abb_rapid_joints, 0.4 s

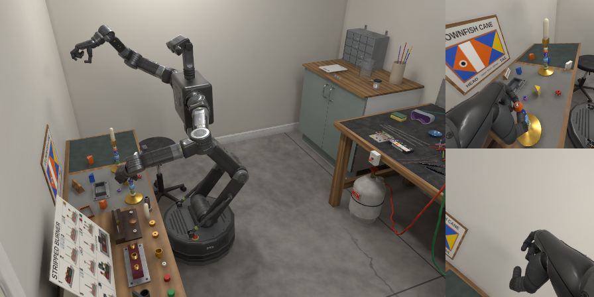R joints 111 43 -59 86 -109 80 -147, 561 -205 1382, 40 16 -90, 89 16 42, 22, tips 16 21 106, 17 72 108, 6 43 74, -10 40 66, -22 39 60. L joints 71 78 -78 79 133 -67 -44, 427 413 972, -22 -34 -91, -77 64 -5, 4, tips 18 -33 105, 18 -59 107, 6 -44 68, -10 -41 60, -21 -40 54. Torso joints 325. Base. Camera 465 1844 1943, -29 -81 -51, -94 34 -1
T_ROB_R: MoveAbsJ [110.7,42.6,-59.4,86.4,-108.9,80.1,-146.7], vmax, fine, tool0;
T_ROB_R: g_MoveTo 21.6;
T_ROB_R: Set_thumb [16.2,21.2,106.3];
T_ROB_R: Set_index [16.6,72.3,107.7];
T_ROB_R: Set_middle [6.4,43.3,74.1];
T_ROB_R: Set_ring [-9.8,40.2,65.7];
T_ROB_R: Set_little [-21.6,38.9,59.8];
T_ROB_L: MoveAbsJ [71.4,78.2,-77.7,79.2,132.6,-67.4,-44.0], vmax, fine, tool0;
T_ROB_L: g_MoveTo 3.7;
T_ROB_L: Set_thumb [18.2,-32.7,104.8];
T_ROB_L: Set_index [18.4,-58.5,107.1];
T_ROB_L: Set_middle [6.4,-44.3,67.5];
T_ROB_L: Set_ring [-9.9,-41.2,60.2];
T_ROB_L: Set_little [-21.1,-40.5,54.4];
Set_torso [325.4];
Set_base [0.0,0.0,0.0];

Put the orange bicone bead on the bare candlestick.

T_ROB_R: g_MoveTo 22.1;
T_ROB_R: Set_index [16.4,72.4,107.7];
T_ROB_R: Set_middle [6.4,43.1,73.6];
T_ROB_R: Set_little [-21.4,38.9,59.9];
T_ROB_L: MoveAbsJ [70.9,78.1,-77.8,79.0,132.7,-67.0,-44.6], vmax, fine, tool0;
T_ROB_L: g_MoveTo 0.6;
T_ROB_L: Set_thumb [17.3,-36.8,106.8];
T_ROB_L: Set_index [19.0,-52.3,108.2];
T_ROB_L: Set_middle [6.4,-43.3,74.5];
T_ROB_L: Set_ring [-9.9,-40.2,66.2];
T_ROB_L: Set_little [-21.1,-39.5,59.4];
Set_base [0.2,-0.2,0.0];
